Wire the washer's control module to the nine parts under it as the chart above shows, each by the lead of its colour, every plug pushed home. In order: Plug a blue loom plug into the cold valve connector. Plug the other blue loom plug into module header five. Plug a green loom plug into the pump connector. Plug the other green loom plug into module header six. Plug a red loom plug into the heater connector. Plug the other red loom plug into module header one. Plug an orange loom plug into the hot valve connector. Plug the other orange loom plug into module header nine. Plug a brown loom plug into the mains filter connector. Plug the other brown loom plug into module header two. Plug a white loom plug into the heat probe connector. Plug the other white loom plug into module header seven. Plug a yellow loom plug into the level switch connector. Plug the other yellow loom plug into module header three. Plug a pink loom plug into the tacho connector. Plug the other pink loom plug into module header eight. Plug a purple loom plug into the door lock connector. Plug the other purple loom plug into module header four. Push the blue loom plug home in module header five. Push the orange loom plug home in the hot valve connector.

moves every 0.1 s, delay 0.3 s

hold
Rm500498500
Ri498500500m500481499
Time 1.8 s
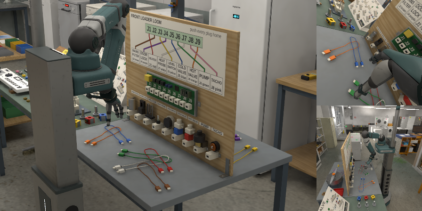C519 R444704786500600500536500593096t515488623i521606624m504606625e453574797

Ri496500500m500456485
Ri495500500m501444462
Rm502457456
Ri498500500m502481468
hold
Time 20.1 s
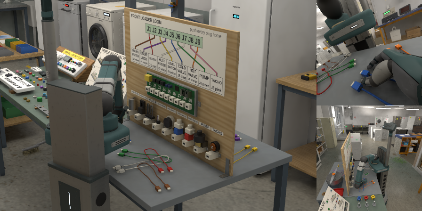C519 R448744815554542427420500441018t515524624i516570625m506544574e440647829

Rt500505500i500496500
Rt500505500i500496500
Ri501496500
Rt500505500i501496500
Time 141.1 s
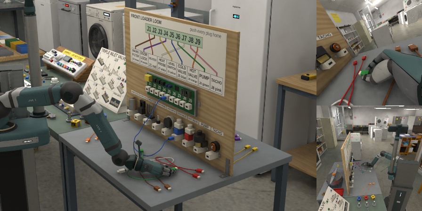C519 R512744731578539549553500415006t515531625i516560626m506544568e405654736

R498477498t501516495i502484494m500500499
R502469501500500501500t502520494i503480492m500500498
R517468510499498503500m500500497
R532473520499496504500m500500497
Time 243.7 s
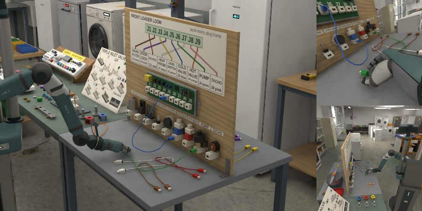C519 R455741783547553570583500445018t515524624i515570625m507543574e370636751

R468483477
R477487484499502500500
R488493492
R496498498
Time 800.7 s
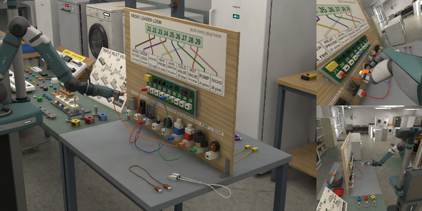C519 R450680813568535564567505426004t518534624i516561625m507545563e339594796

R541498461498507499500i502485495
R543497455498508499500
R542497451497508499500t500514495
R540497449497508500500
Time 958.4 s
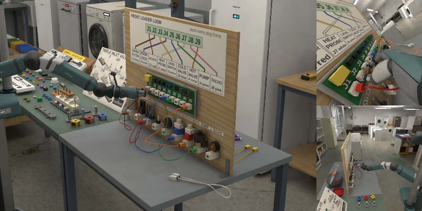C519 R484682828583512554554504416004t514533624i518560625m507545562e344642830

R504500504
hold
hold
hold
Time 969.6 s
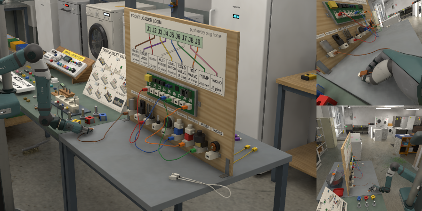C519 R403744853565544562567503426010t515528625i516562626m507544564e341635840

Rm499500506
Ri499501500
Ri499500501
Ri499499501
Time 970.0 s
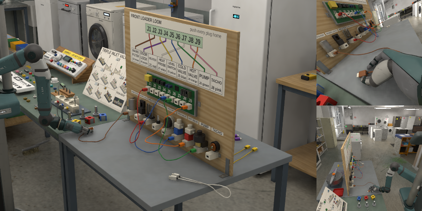C519 R403744853565544562567503426017t515525624i515570625m507544569e341635840

Rt500501500i500498501
hold
Ri500498500
Ri499498500
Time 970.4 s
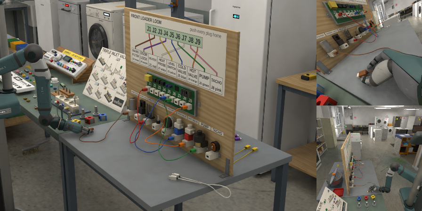C519 R403744853565544562567503426016t515526624i515570625m506544574e341635840

Ri499497500
Rt499499500i499498499
R499496500t499497500i499500499
R498488499
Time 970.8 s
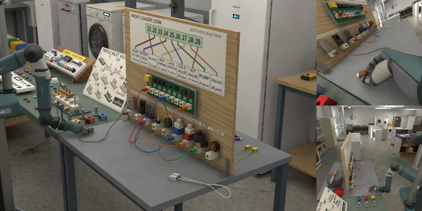C519 R403744853565544562567503426015t516526624i515569626m506544574e341635840

R499474499t500498500i500502500
R500462500
R500459501
R501463502
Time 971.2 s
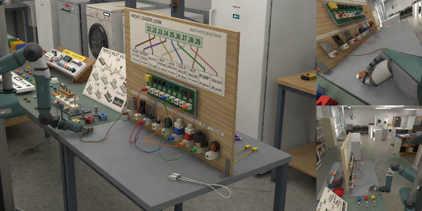C519 R403742852565544561567503426017t515524625i515568625m506544574e340633840

R501475501
R501489501
hold
hold
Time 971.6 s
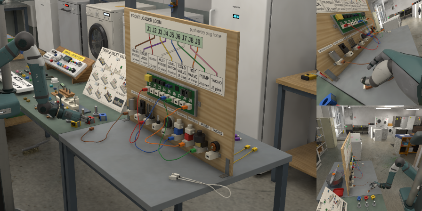C519 R403726853565544562567503426018t515524625i515569625m506544574e330618840

hold
hold
B504500499
B514500498
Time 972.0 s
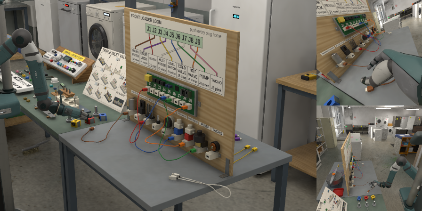C519 R403723853565544562567503426018t515524625i515569625m506544574e328616840

B529500495
B543500492
B552499490
B557499489
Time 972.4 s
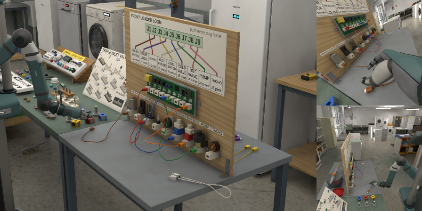C519 R404723851565544561567503426018t515524625i515569625m506544574e330616837

B558500491
B554500492
B544500491
B533500493
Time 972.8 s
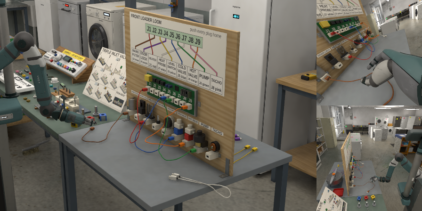C519 R413723827567544559565503424018t515524625i515569625m506544574e338616816

B518500497
hold
hold
hold
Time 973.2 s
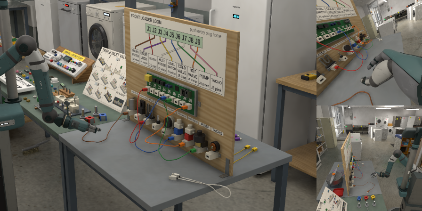C519 R420723806568544558564504423018t515524625i515569625m506544574e345616796

hold
hold
hold
R497501512500497500500
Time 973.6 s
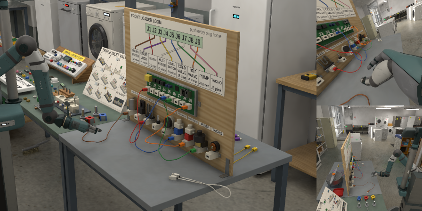C519 R421723804569544558563503423018t515524625i515569625m506544574e346616795

R493502525500495499500
R489504539500492499500
R485505548500489499500
R481505552500488499500
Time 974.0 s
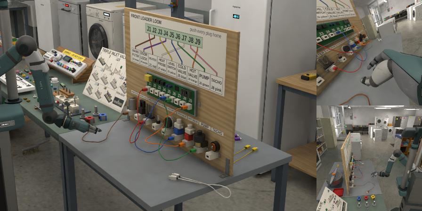C519 R421723804568544558564503423018t515524625i515569625m506544574e346616796

R478505553500488499500
R476506552500488499500
R476505549500488498500
R479504539500490499500
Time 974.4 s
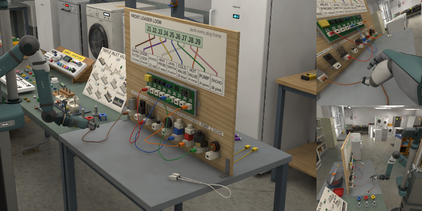C519 R416725822561543567573502432018t515524625i515569625m506544574e346618805

R483503528500493499500
R490501516500496499500
hold
hold
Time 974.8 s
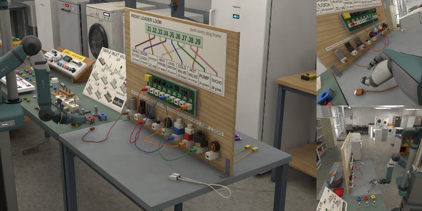C519 R405727845548543577585500447018t515524625i515569625m506544574e346620816

hold
B504500500
B517500502
B532500505
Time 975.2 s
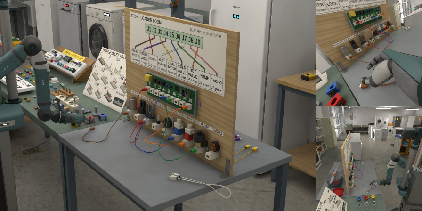C519 R402728849546542578586500450018t515524625i515569625m506544574e345621818

B541500506
B540500506
B530500505
B514500503
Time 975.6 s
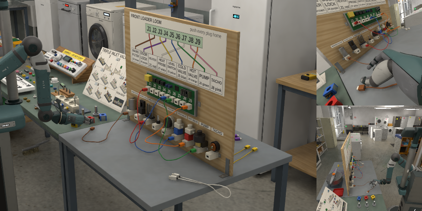C519 R404728846545543578587499450018t515524625i515569625m506544574e348621812

hold
hold
hold
hold
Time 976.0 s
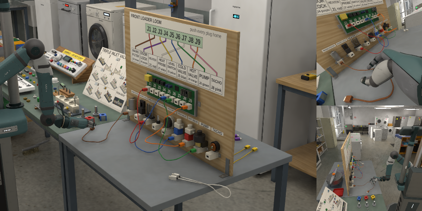C519 R409728833544542579587500452018t515524625i515569625m506544574e353621801

hold
hold
hold
hold
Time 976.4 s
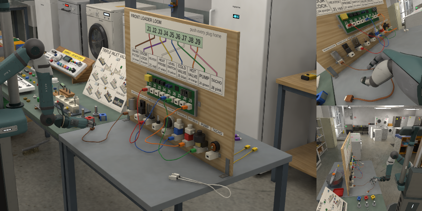C519 R409728833544542579587500452018t515524625i515569625m506544574e352621802

R498502511500498500500
R496505523500495501500
R496508532500493501500
R495509536500493501500
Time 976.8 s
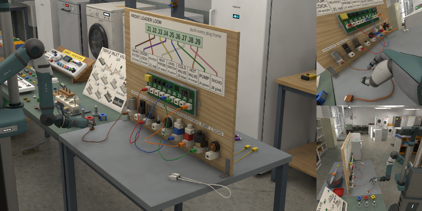C519 R409728833544542579587500451018t515524625i515569625m506544574e352621802

R494511536499493502500
R494515533499493502500
R497522522
R500528510500498500500
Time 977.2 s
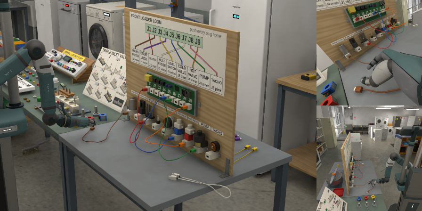C519 R407731846536543583591501459018t515524625i515569625m506544574e352623808

R500523504
R500515502
R500507501
hold
